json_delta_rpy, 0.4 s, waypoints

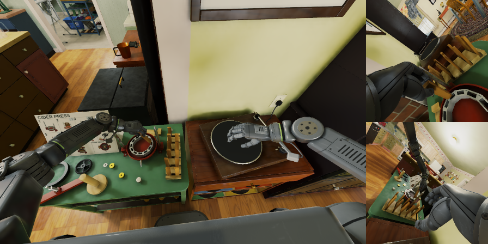R 360 -240 342, 14 37 -92, 34 86 39, 49, tips 12 8 104, 17 69 105, 3 70 105, -11 70 102, -23 72 92. L 543 174 179, 14 -28 -95, 2 96 -28, 5, tips 13 -30 104, 20 -48 105, 5 -48 105, -8 -35 47, -18 -35 43. Base. Head -6 52. Camera 128 -8 789, 62 -6 -78, -10 -99 0

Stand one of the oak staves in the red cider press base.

{"right": {"position": {"x": -0.1, "y": 0.0, "z": 0.0}, "thumb": {"thumb_x": 0.2, "thumb_y": 0.3, "thumb_z": 0.0}, "index": {"index_x": 0.0, "index_y": -0.5, "index_z": 0.0}, "ring": {"ring_x": 0.0, "ring_y": 0.2, "ring_z": 0.0}, "little": {"little_x": -0.1, "little_y": 0.1, "little_z": 0.0}}, "left": {"position": {"x": -2.0, "y": -0.5, "z": -3.5}, "rotation": {"roll": -2.0, "pitch": -0.8, "yaw": -1.5}, "grip": 0.00, "thumb": {"thumb_x": 1.8, "thumb_y": -12.3, "thumb_z": -4.3}, "index": {"index_x": -1.1, "index_y": 6.3, "index_z": -2.5}, "middle": {"middle_x": 0.0, "middle_y": 5.4, "middle_z": -2.6}, "ring": {"ring_x": -0.1, "ring_y": -0.1, "ring_z": -0.1}, "little": {"little_x": 0.5, "little_y": -0.1, "little_z": 0.7}}}
